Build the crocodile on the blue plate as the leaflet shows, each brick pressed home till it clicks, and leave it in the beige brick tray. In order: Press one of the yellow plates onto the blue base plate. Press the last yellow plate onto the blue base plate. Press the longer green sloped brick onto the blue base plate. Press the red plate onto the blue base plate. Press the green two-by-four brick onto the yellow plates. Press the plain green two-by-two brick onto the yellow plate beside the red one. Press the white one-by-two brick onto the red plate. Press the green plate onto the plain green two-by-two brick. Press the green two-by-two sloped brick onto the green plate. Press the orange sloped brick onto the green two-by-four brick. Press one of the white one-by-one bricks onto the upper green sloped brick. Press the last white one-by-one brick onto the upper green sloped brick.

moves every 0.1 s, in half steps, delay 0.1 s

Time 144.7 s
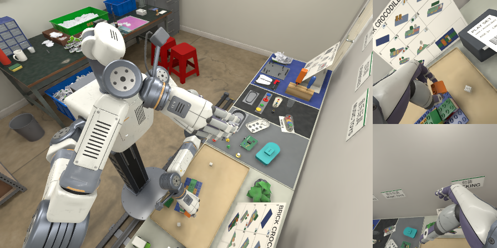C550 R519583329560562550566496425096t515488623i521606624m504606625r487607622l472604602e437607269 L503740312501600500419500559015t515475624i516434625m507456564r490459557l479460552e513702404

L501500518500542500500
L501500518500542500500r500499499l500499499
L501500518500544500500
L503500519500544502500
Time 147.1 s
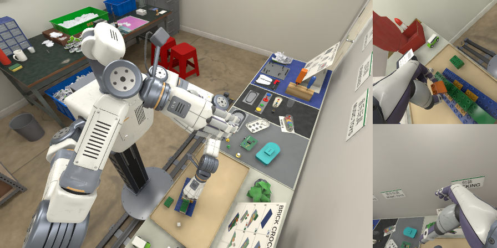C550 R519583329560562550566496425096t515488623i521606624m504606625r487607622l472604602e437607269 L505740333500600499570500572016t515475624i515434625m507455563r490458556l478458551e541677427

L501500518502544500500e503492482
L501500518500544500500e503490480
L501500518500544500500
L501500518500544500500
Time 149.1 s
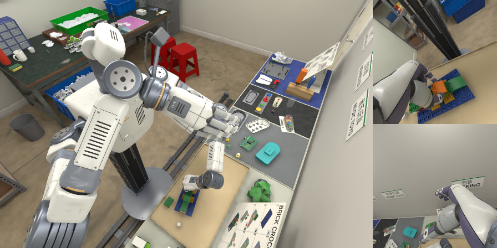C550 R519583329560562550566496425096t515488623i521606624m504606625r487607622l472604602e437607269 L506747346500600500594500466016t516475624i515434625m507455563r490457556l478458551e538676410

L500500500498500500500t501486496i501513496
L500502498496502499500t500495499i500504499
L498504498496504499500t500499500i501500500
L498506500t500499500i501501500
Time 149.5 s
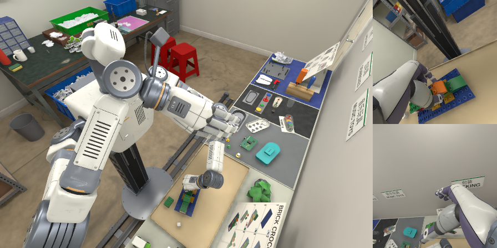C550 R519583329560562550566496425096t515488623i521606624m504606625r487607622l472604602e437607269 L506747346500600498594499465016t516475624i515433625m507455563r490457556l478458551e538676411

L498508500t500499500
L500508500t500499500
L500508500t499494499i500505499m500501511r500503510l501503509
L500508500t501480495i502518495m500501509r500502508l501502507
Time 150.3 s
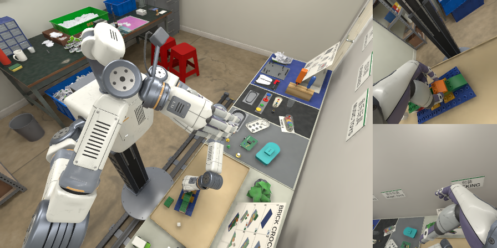C550 R519583329560562550566496425096t515488623i521606624m504606625r487607622l472604602e437607269 L506749346500600498593499465014t517474624i518434625m507456569r490459561l479460555e537677410

L501520504502502500500m500500497r500500497l500500498
L502522502t505466487i506532486m500500497l500500498
L502524502
L501528504502500500500t504466487m500499498r500499498l500499498
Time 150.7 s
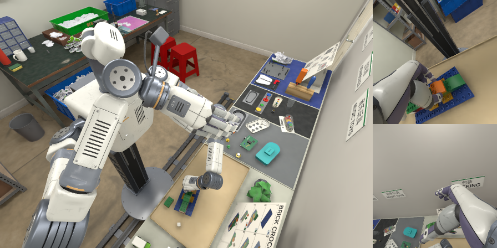C550 R519583329560562550566496425096t515488623i521606624m504606625r487607622l472604602e437607269 L506750347500600498593499464014t515474624i515434625m507457565r490459558l479460553e537678410

L502502498500500500500
L500500498
Lm500499499r499499499l500499499
hold
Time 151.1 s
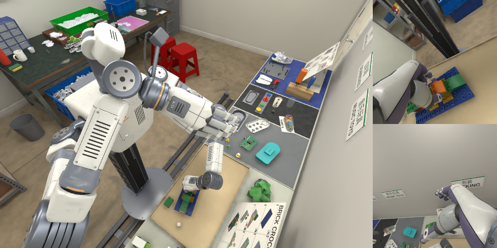C550 R519583329560562550566496425096t515488623i521606624m504606625r487607622l472604602e437607269 L506750346500600498593499464014t515474624i515434625m507456564r490459557l478459551e537678410

hold
hold
L500502498502500500500t503470489i505528489r500499500
L500500498t501487497i502512497
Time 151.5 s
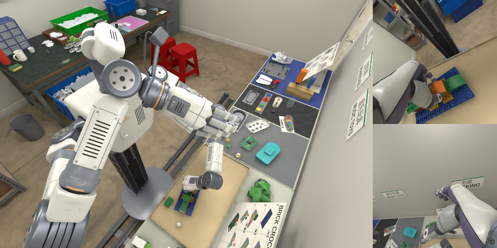C550 R519583329560562550566496425096t515488623i521606624m504606625r487607622l472604602e437607270 L506750346500600498593499464015t515474624i515434625m507455563r490458556l478458551e537678410

Lt500501500i500499500r500501500
L500498498t500503500i500497500r500501500
L500482498t500504500i500496500
L502464500498498500500t500498500i500500501m499502511r500501509l501502508
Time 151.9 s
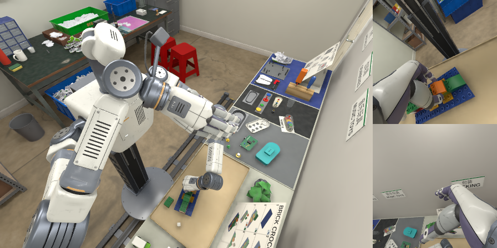C550 R519583329560562550566496425096t515488623i521606624m504606625r487607622l472604602e437607270 L506750346500600499593500464019t515477624i515431625m507455563r490458556l478458551e537678410

L508456512500486500500t500492499i501506499
L516466523500474500500t501480496i502517496m500501506r500501506l501501505
L525478533500462500500t500499500i500502500m500499503r500500503l500501503
L530490538500458500500i499495501l500500502
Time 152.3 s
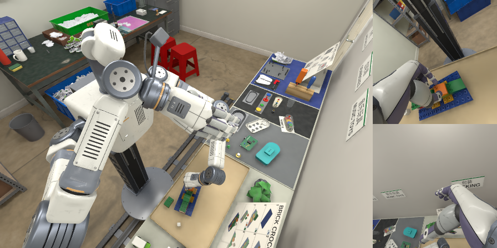C550 R519583328560562550566496425096t515488623i521606624m504606625r487607622l472604602e437607269 L508743349500600499596499474002t515466622i516441623m506457572r490460564l479460558e539675415

L530496540500456500500i499491502e513488575
L528500539502458502500m500500501l500500501e510488575
L530500540500456500500
L528502539500456500500
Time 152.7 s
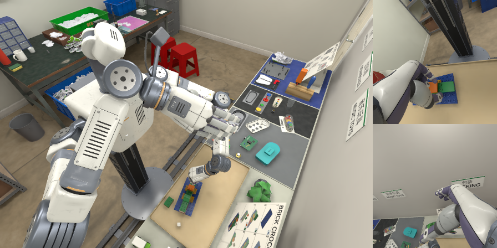C550 R519583329560562550566496425096t515488623i521606624m504606625r487607622l472604602e437607269 L514742356500600499600500501014t515474624i515433625m506456574r490460566l479461560e542673429

L530500540500456500500
L530500538500458502500
L530500540500458502500
L530500538500456500500
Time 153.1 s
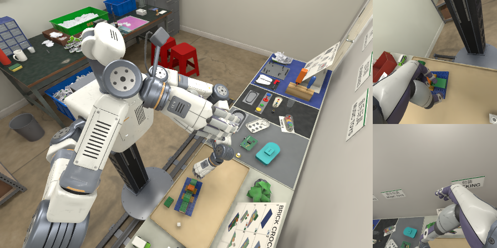C550 R519583329560562550566496425096t515488623i521606624m504606625r487607622l472604602e437607269 L520742363500600499595500530015t515474624i515433625m506456574r490460566l478461560e542672443

L528500539502456500500
L530500538500456500500
L530500540500458500500
L530502540500456500500
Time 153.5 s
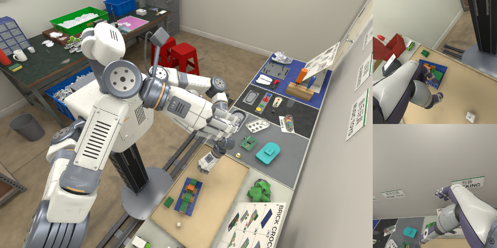C550 R519583329560562550566496425096t515488623i521606624m504606625r487607622l472604602e437607269 L525742370500600500583500556015t515474624i515433625m506456574r490460566l478461560e540670456

L528502539500458500500
L530502538500456500500e484474556
L530500538500458500500
L530502538500456500500
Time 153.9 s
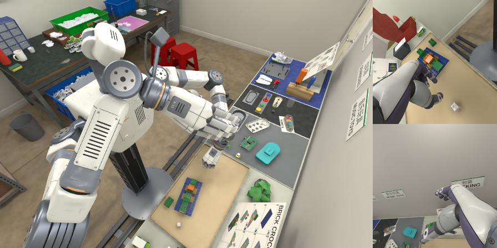C550 R519583329560562550566496425096t515488623i521606624m504606625r487607622l472604602e437607269 L531742377500600500564500577015t515474624i515433625m506456574r490460566l478461560e537667468

L526506537500460502500
L525512535500462500500
L520522526500472500500
L513528516500482500500
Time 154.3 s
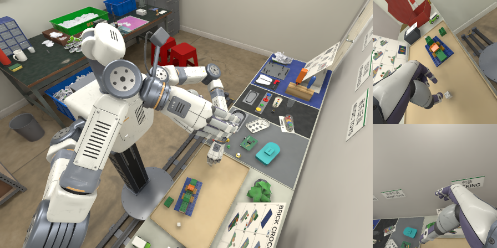C550 R519583329560562550566496425096t515488623i521606624m504606625r487607622l472604602e437607270 L536744384500600500542500591015t515474624i515433625m506456574r490460566l478461560e534663476

L507524507500492500500
hold
hold
hold
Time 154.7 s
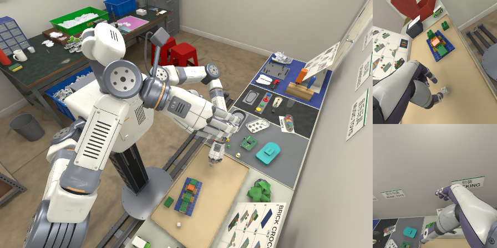C550 R519583329560562550566496425096t515488623i521606624m504606625r487607622l472604602e437607270 L537747385500600500537500593015t515474624i515433625m506456574r490460566l478461560e533663478

L498508502
L500516502
L500528502
L500532500
L498536500500502500500
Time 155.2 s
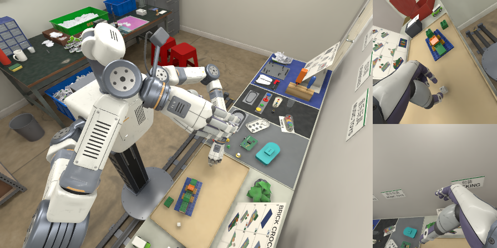C550 R519583329560562550566496425096t515488623i521606624m504606625r487607622l472604602e437607270 L537750386500600500537500593015t515474624i515433625m506456574r490460566l478461560e533664477

L500534500t500495500i500504500
L500528500
L500520500i500504500
L500512500t500496500i500505500
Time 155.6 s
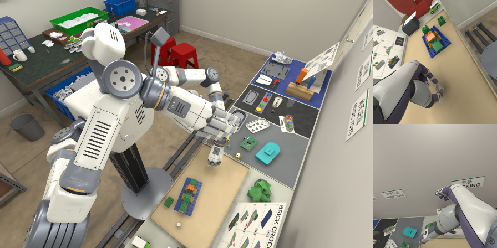C550 R519583329560562550566496425096t515488623i521606624m504606625r487607622l472604602e437607270 L537756386500600500538500592010t515471624i515435625m506456574r490460566l478461560e532668476

hold
Lt500497500i500505500
Lt500496500i500501500
Lt500496499i501506498l500500499
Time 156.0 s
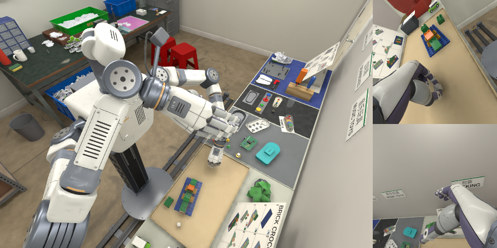C550 R519583329560562550566496425096t515488623i521606624m504606625r487607622l472604602e437607270 L537758386500600500538500592005t515468624i515439626m506456574r490460566l478461560e532668475

L500500500t501490497i502511496m500500497r500500497l501500497
Lt501486495i503516494
L500490500m500500497r500500497
L500476500t501485495i502515495m500500497r500500497l501500497
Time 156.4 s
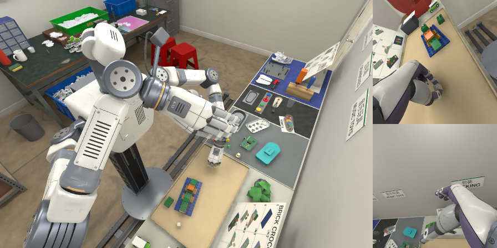C550 R519583329560562550566496425096t515488623i521606624m504606625r487607622l472604602e437607270 L537758386500600500538500592003t515466624i516440625m506456572r490460564l479461558e532668475

L499454496m500500497
L493434491m500500497r500500497
L484420477m500500497r500500497l500500498e509466506
L473418455
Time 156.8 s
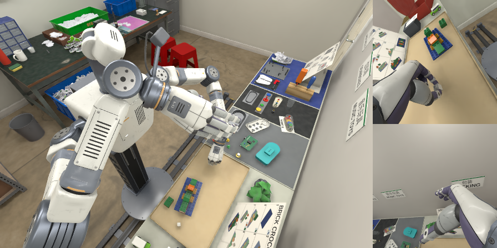C550 R519583329560562550566496425096t515488623i521606624m504606625r487607622l472604602e437607270 L537750385500600500538500592003t515466624i516441625m506456569r490460561l479461555e532665477

L459432432t502485495m500500497r500499497l500499498
L448454414
L441476405m500500497l500499499
L438490400
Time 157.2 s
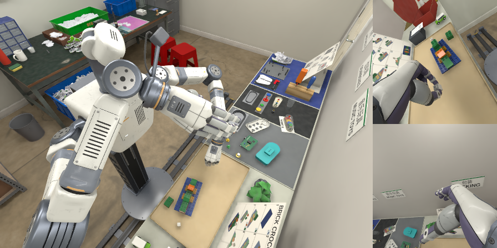C550 R519583329560562550566496425096t515488623i521606624m504606625r487607622l472604602e437607270 L530737374500600500538500592003t515466624i516441625m507456565r490459558l479460552e536663473

L438498402500498500500m500499498r500499499l500499499
L438500400e518540406
L438500400e515536401
L440502400r499499499l500499499
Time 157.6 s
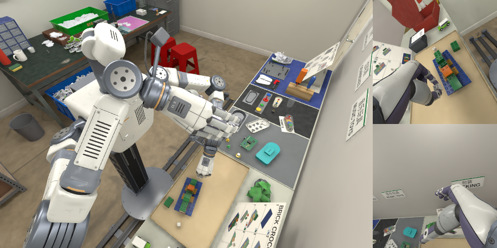C550 R519583329560562550566496425096t515488623i521606624m504606625r487607622l472604602e437607270 L518736356500600500538500593003t515466624i516441625m507455563r490458557l478459551e540671457

L443506409
L447508416
L460514436
L475522459
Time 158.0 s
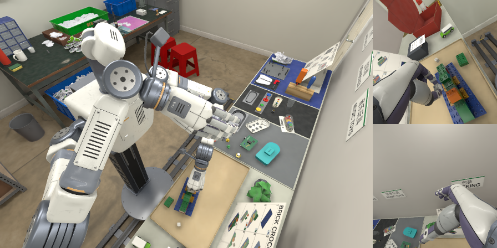C550 R519583328560562550566496425096t515488623i521606624m504606625r487607622l472604602e437607269 L507737339500600500537500593003t515466624i516441625m507455563r490458556l478458551e540677438

L487524482
hold
hold
hold
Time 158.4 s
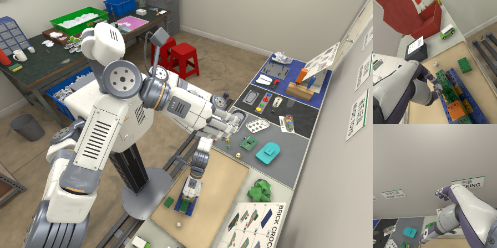C550 R519583329560562550566496425096t515488623i521606624m504606625r487607622l472604602e437607269 L503741333500600500537500593003t515466624i516441625m507455563r490458556l478458551e538681432

hold
L500500500500498500500
L500502498502494498500
L500504498504492499500
L500506498502494498500
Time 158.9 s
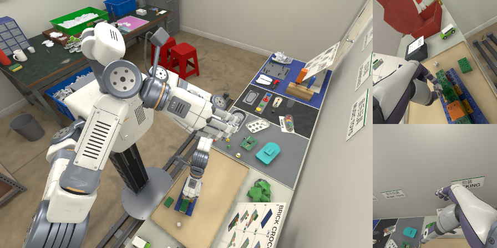C550 R519583329560562550566496425096t515488623i521606624m504606625r487607622l472604602e437607269 L503741333500600500536500593003t515466624i516441625m507455563r490458556l478458551e538681432

L500508498
L500510500
L500508500
L500508500
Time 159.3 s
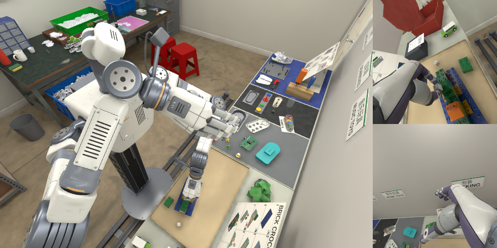C550 R519583329560562550566496425096t515488623i521606624m504606625r487607622l472604602e437607269 L503742333501600501533498594003t515466624i516441625m507455563r490458556l478458551e538682431

L500508500
L502512502502500500500
L501516504
L501518504504500501500
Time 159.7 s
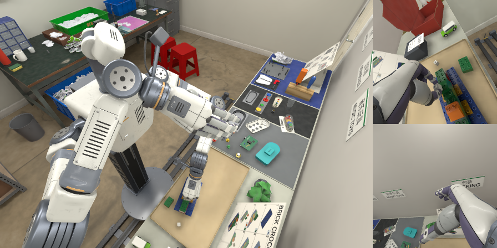C550 R519583329560562550566496425096t515488623i521606624m504606625r487607622l472604602e437607269 L503743333501600501534499594003t515465624i516440625m507455563r490458556l478458551e537683431

L501522506
L501518506
L501522506504500499500
L501526508
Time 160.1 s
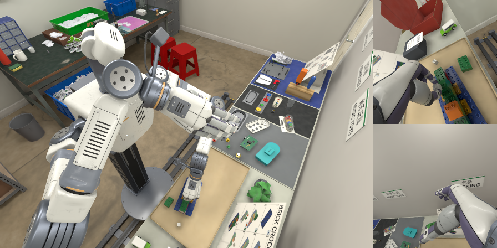C550 R519583329560562550566496425096t515488623i521606624m504606625r487607622l472604602e437607269 L503744333500600502534498594003t515465624i516440625m507455563r490458556l478458551e537683431

L503526509t503487496r500499500
L503522509504500501500
L503518509
hold
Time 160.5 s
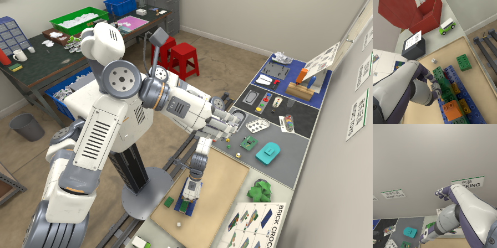C550 R519583329560562550566496425096t515488623i521606624m504606625r487607622l472604602e437607269 L503746333501600503534497594003t515465624i516440625m507455563r490457556l478458551e537683431

hold
L501508504500500500500
L500500502498500500500
L500498500
hold
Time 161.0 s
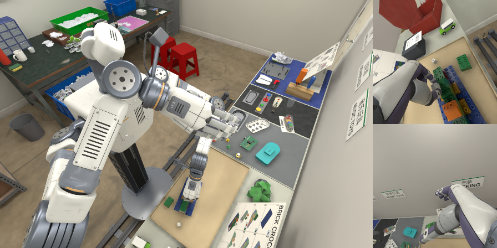C550 R519583329560562550566496425096t515488623i521606624m504606625r487607622l472604602e437607269 L503746333501600502534498594003t515465624i516440625m507455563r490457556l478458551e537684432

hold
hold
L500498500t501493498i501508498
Lt500499500i500499500
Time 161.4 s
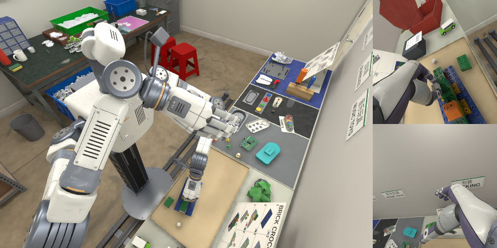C550 R519583329560562550566496425096t515488623i521606624m504606625r487607622l472604602e437607269 L503745333501600502534498594004t515466624i515440626m507455563r490457556l478458551e537684431

Lt500502500i500498500
L500496500t500504500i499496500
L500480500
L499464496t501500500i500501500
L493450481500492500500t500504500i500496500m500502503r500502503l500502504
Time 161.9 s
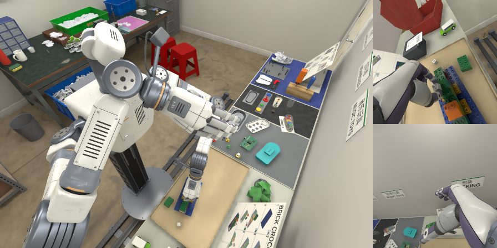C550 R519583329560562550566496425096t515488623i521606624m504606625r487607622l472604602e437607269 L503743333501600502534498594009t515469624i515436626m507455563r490457556l478458551e537683432

L484450461500484500500t500504500m500501503r500503504l500501503
L473462432498474500500m500501508r500501505l501502506e489510435
L467480409498466500500m500499505r500501503e474524414
L461500398498460502500t500501500m500500504l500500503e458536402
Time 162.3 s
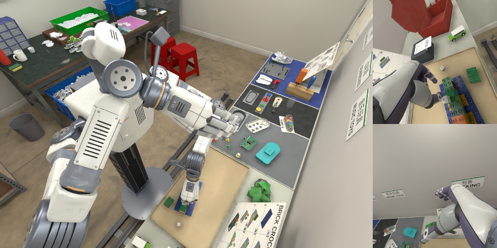C550 R519583329560562550566496425096t515488623i521606624m504606625r487607622l472604602e437607269 L500735325501600501522498597014t515473624i515432626m507457568r490459561l478460555e537683426

L461514398498458502500m500500502r500500502l500500502
L466534413498464500500m499500502r500500502l500500502
L475552433498472500500m499500502r500500502
L486560461498484498500m500500502r500500502
